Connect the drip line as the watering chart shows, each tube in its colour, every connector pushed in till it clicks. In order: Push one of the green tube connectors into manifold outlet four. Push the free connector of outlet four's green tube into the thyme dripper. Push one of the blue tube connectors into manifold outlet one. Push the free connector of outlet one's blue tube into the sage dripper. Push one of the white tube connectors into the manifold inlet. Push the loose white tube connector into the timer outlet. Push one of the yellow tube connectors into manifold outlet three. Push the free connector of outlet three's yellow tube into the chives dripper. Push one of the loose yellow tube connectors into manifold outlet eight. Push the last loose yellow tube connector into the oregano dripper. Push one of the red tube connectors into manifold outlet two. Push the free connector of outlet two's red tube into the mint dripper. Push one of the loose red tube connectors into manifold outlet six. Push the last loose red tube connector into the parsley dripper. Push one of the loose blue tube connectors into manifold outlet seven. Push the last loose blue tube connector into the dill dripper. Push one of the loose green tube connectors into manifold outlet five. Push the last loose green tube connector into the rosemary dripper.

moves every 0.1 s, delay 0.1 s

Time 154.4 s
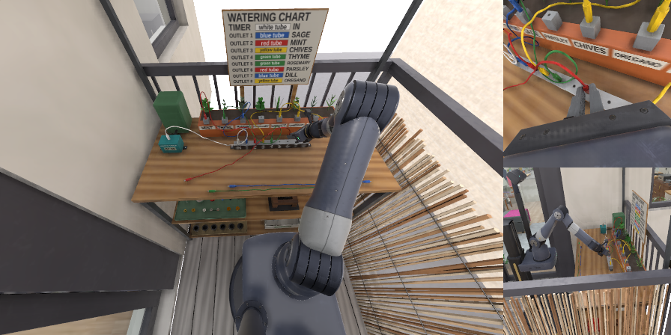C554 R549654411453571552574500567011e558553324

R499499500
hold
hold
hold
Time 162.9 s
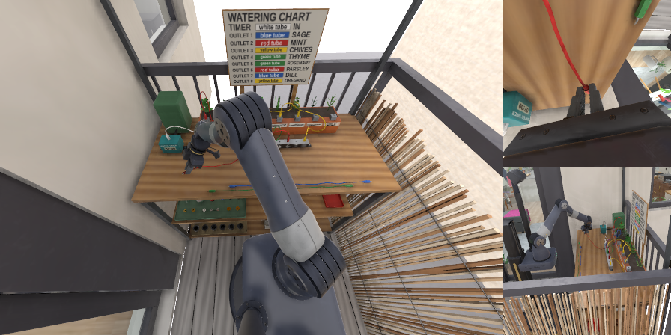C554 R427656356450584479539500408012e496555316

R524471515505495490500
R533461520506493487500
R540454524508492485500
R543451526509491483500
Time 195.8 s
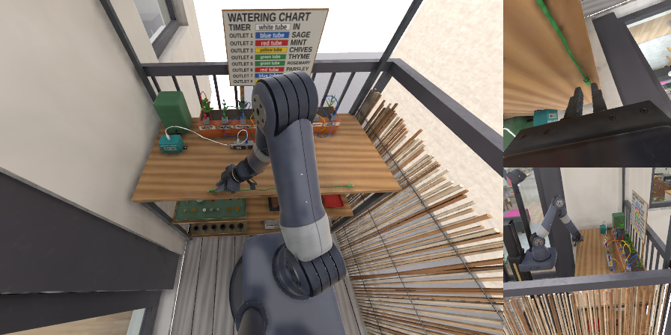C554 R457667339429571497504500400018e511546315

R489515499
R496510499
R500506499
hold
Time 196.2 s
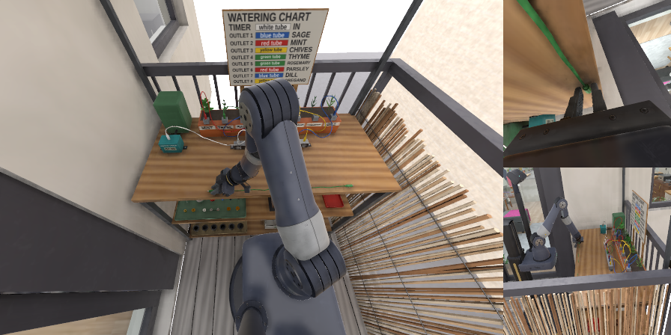C554 R454671338429571498504500400018e508550318

hold
hold
R500503500499500500482
hold
R500503499500500499500
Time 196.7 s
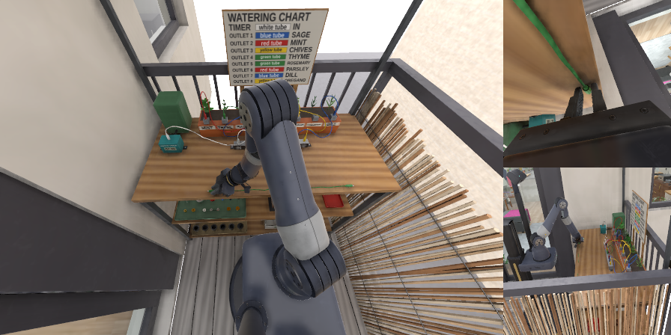C554 R454671339429570498504500400013e508550318

hold
hold
hold
R500490498499500496500
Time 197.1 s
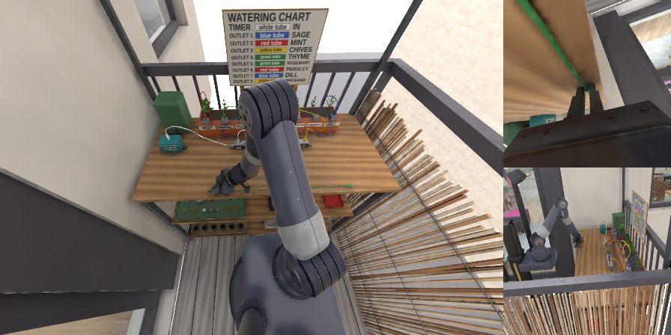C554 R454671339429571498503501400011e508550318

R501477498500500492500
R503467502501499488500
R506467505500500485500
R505479505500500489500
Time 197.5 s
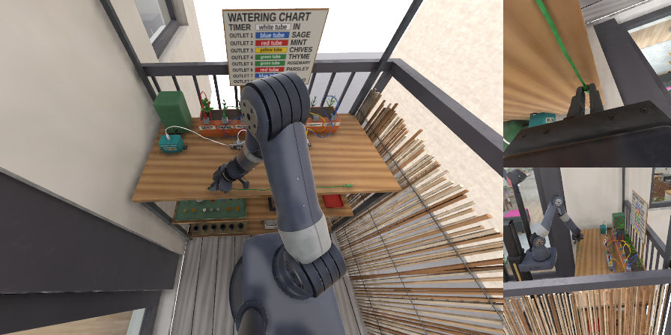C554 R455660339440580497504500400011e511539304

hold
R500501500
hold
hold
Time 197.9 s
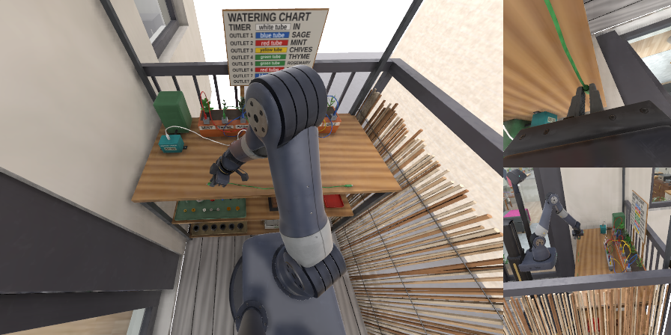C554 R456657340445584498504500400011e512537302

R501500501
R506497504500497498500
R513492509501492496500
R524484518502485492500
R535478526502480489500
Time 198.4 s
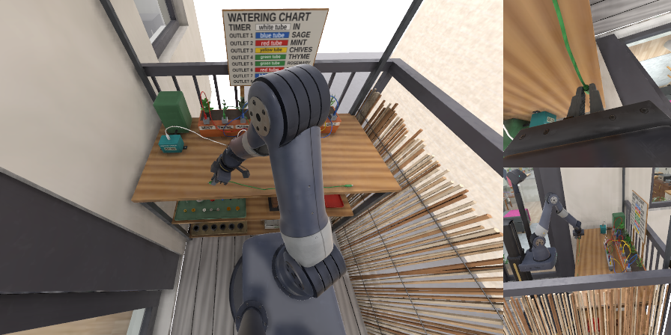C554 R460654342449586494512500401011e515536302

R542474531503477486500
R544474532505475485500
R545476534507476484500
R546481537509478483500
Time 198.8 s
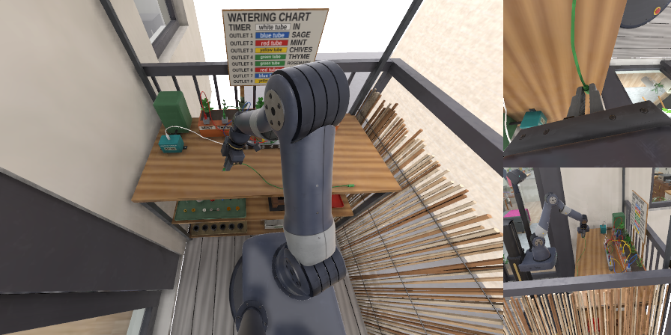C554 R478643356472595486545501411011e520536303

R547488539512482481500
R548494542515485480500
R547498543518486480500
R548500545519487480500
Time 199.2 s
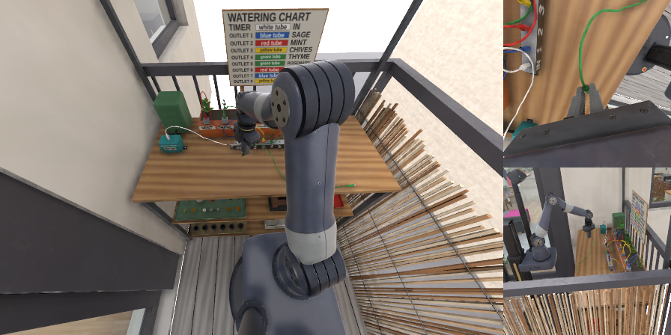C554 R501637376504600505568500427011e522536305

R548500545520488480500
R548501545521488481500
R547503543522488483500
R543508540521489485500
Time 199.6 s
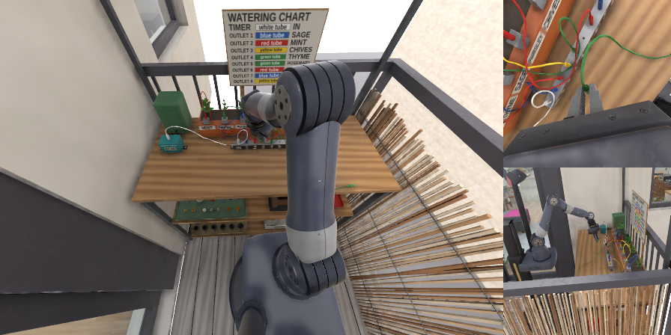C554 R519637393525591532578500438011e524538308

R537517534518490488500
R530526527514491491500
R524531520511493494500
R518531514508494496500
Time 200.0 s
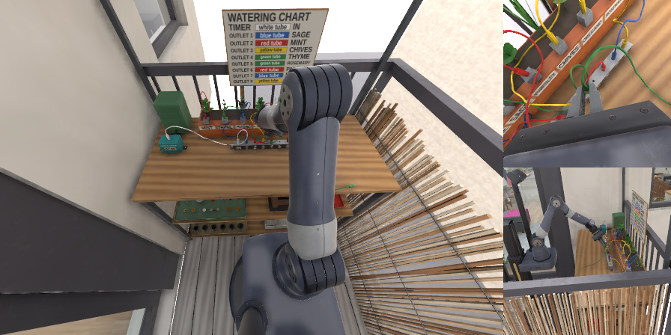C554 R534645407534576556586500449011e527543316

R510524508505496498500
R504516503502498499500
R501508500
hold
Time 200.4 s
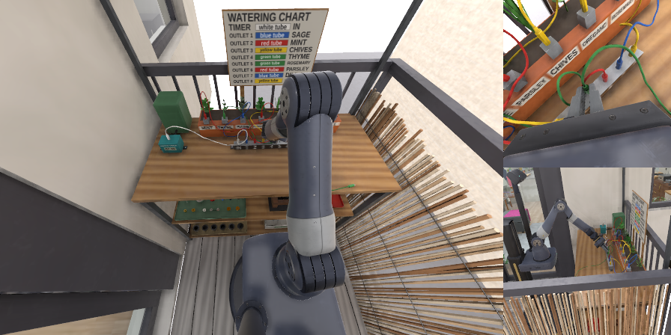C554 R538653410533571563589500454011e527547321

hold
hold
hold
R501507500
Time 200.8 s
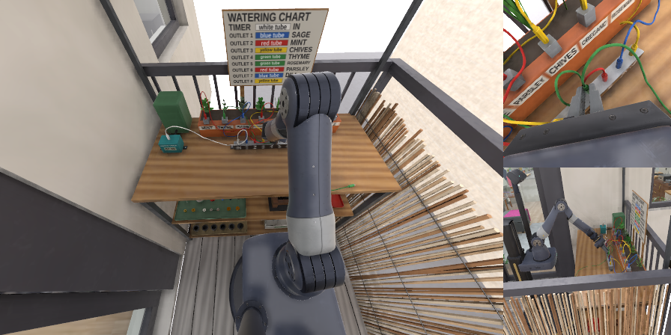C554 R538653410533571563589500454011e527547321

R502512500
R502510500
R501506500
R501506500
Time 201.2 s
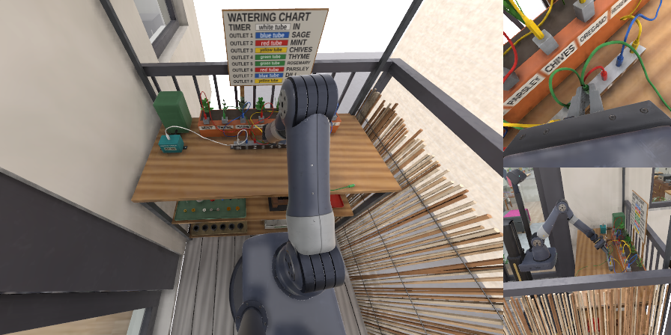C554 R538657410533571563589500454011e527549323

R501507500
R501509499
R501511499
R501512499
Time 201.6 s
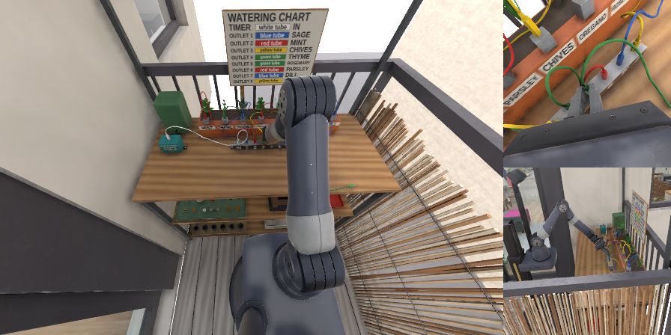C554 R539658411533570563589500454011e527550325

R501513499
R501510499
R501509499
R500505499
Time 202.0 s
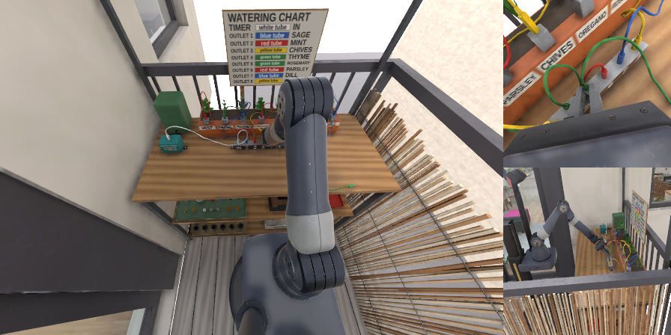C554 R538660411533569564589500454011e527551326

R500501498
R500500498
hold
hold
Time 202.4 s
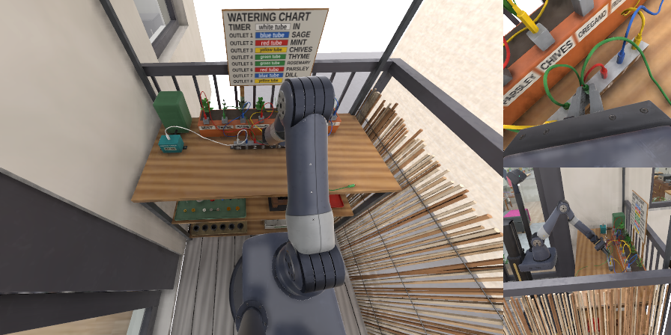C554 R538659410533570563589500454011e527551325

R500500499500500500515
R500500499500500500509
hold
hold
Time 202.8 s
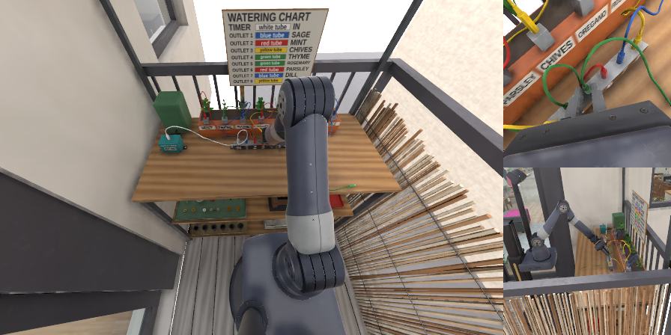C554 R538659410533570563589500454020e527551325

R499499497500500500506
R497494494499500499500
R497488487498498497500
R497481478496495494500
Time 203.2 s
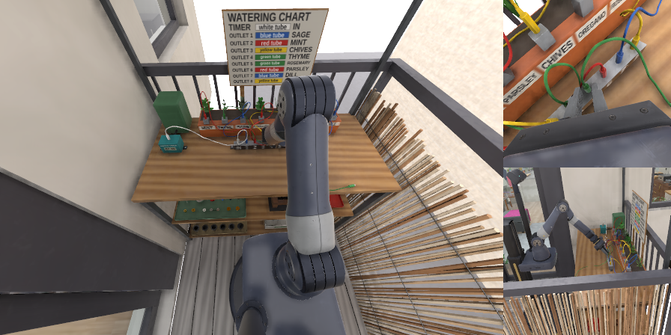C554 R538657409533571562589499454020e526548322

R505479468493491489500
R519482460488486482500
R533486454483481477500
R541489451480478474500
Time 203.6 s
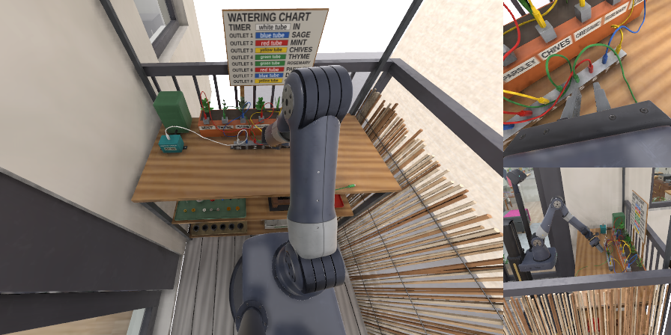C554 R542649394538572559592474471026e529538310

R545490449477476473500
R545491450476476475500
R545492451475476476500
R545495455474475477500
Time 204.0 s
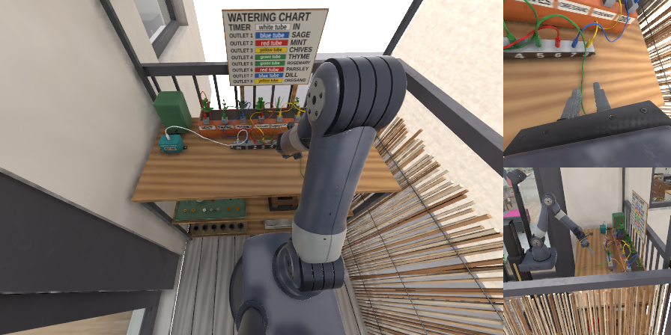C554 R563644370548573548573436524026e536531296

R546501461472474478500
R544508470470474479500
R544514476469473480500
R544518479468472482500
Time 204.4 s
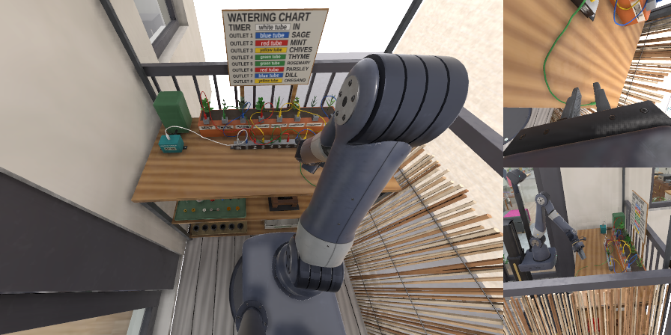C554 R583646356556575535533441574026e543530293

R543519481468472484500
R542520482468473485500
R540523482471475488500
R535526482475479491500
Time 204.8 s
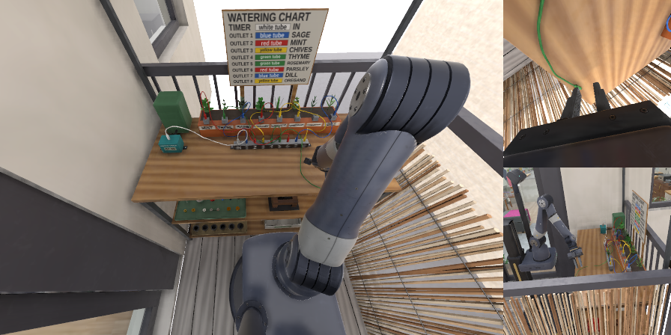C554 R601655348560576522488481597026e552534301

R526524485482486494500
R516519490490492497500
R508512494496496499500
hold
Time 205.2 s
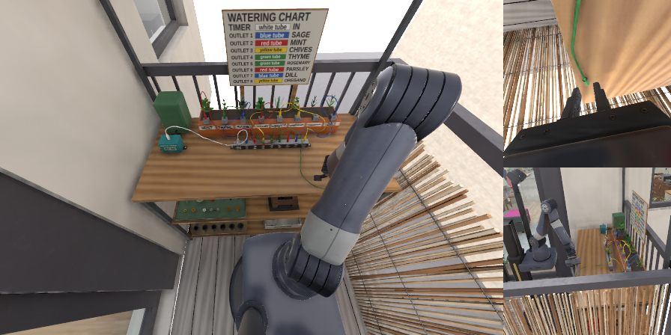C554 R608662343562577517474499596026e559539306

hold
hold
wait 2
R507506502500500500492
R514511504500501500500
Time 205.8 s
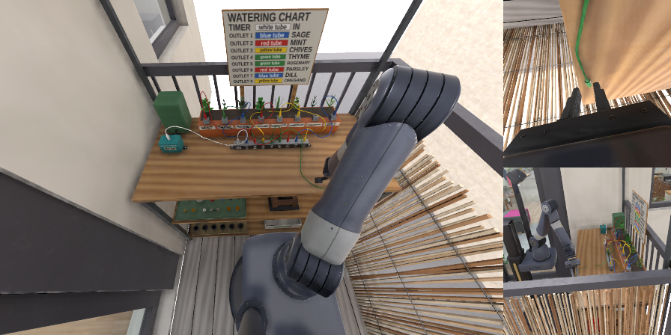C554 R609663343562577518473500596026e560540307

R519516505
R519518505500501500500
R512516503
R504511501
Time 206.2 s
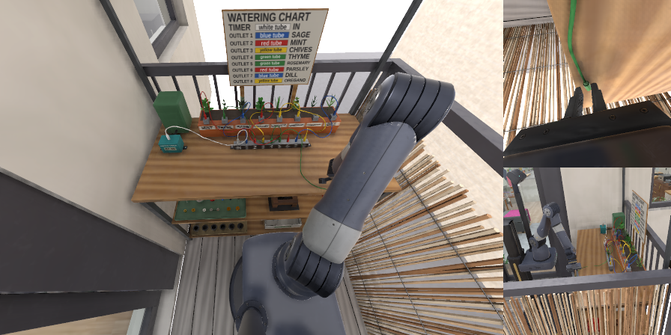C554 R616669345562577516475500597018e567546312

R500505500
hold
hold
hold
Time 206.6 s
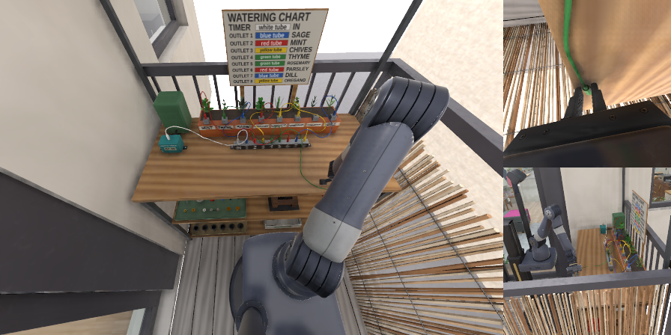C554 R617671345562576517474500597018e567547313

R500503500500500500482
hold
hold
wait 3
R500490501499500504500
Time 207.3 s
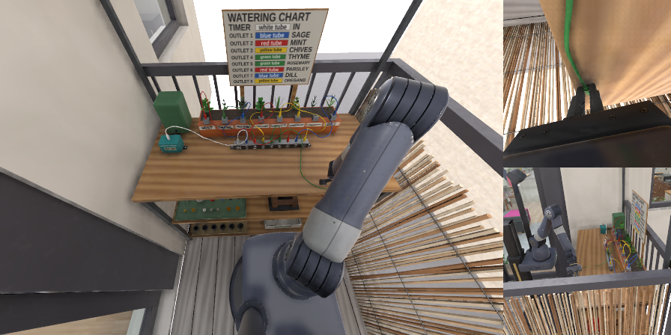C554 R617671345563576516475500597012e567547313

R500478501498500507500
R500473503498500509500
R499476505498500510500
R499478507498500511500
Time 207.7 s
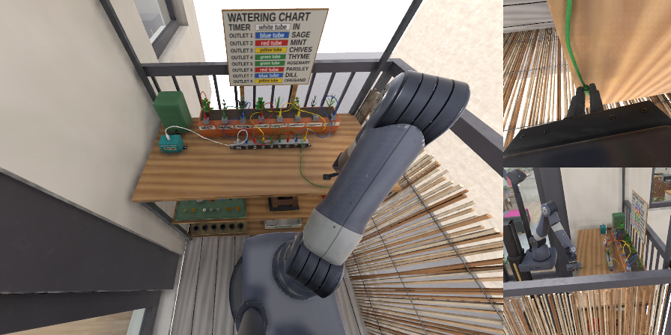C554 R617662346554583514475500597012e564539303

R499486505498499508500
R499495503499499504500
hold
hold
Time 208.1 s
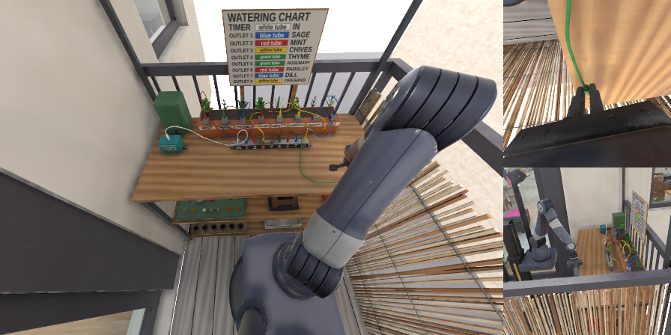C554 R616657348546588512474500597012e563537300

R497495501499504502500
R494487502499509505500
R489475505499515509500
R485467507499520513500
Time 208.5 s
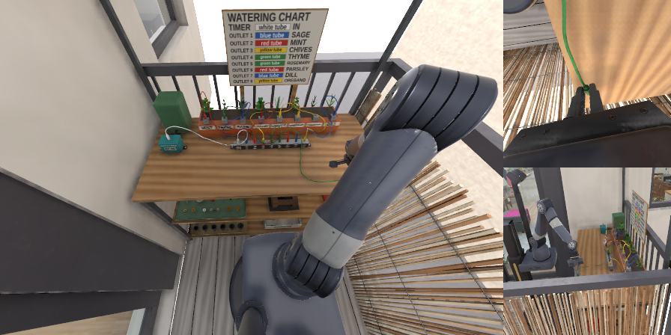C554 R614652348542590507484500599012e560535298

R482461509499524515500
R481459509500525516500
R480458509502525517500
R481458509504526517500
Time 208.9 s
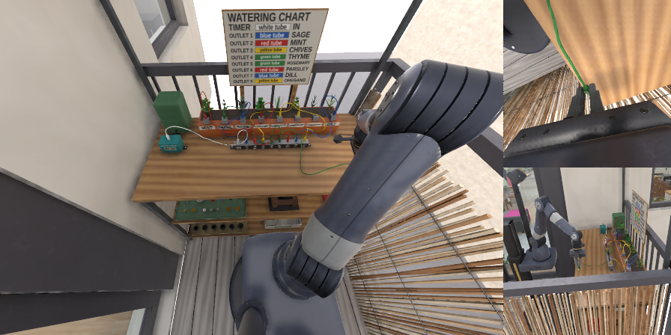C554 R606635352522598496519500598012e557532293

R481458509506527516500
R481458510507526515500
R483462517508523515500
R486468527509519514500
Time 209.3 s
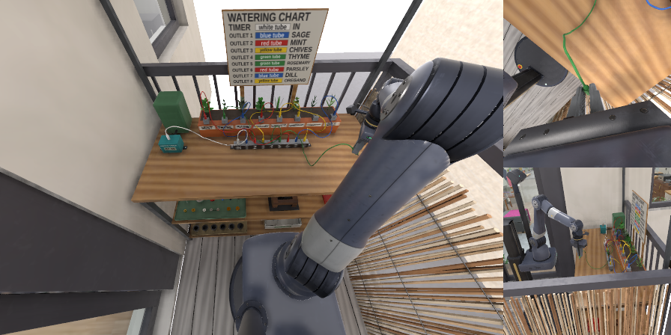C554 R598616357498600502554499584012e556530289

R489477544510513514500
R492484559511508513500
R494490569511505513500
R494492572512503513500
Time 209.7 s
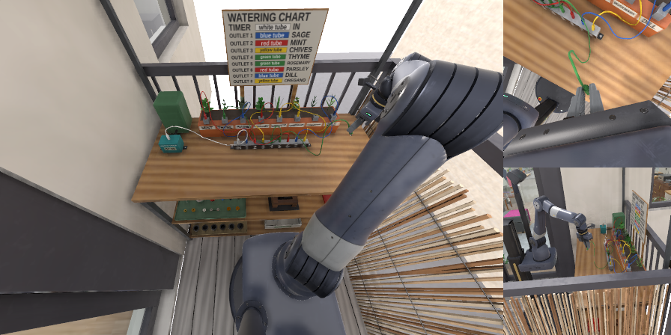C554 R593606377480596518568500573012e562536299

R495493574513502512500
R495493574513502512500
R494493572513503512500
R495497570513503512500
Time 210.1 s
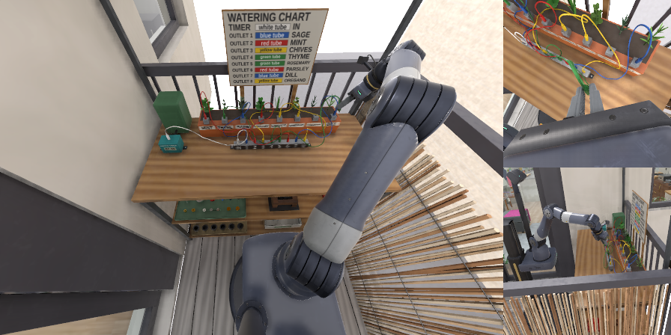C554 R591602409464586535570501571012e570552318

R495509561512503511500
R496525549511503510500
R498542535510503508500
R499555524508502506500
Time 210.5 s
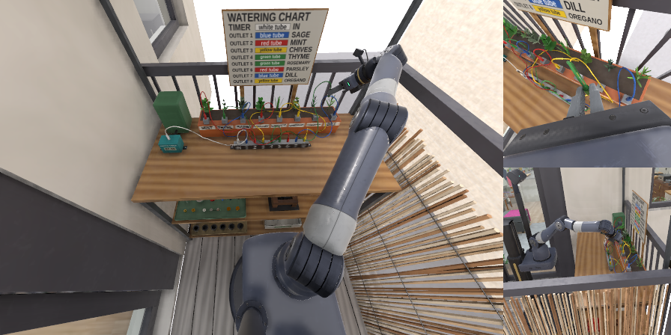C554 R588611434452571551573500569012e576572331

R500557516506502505500
R500551511505502504500
R501537506
R501521502501501501500
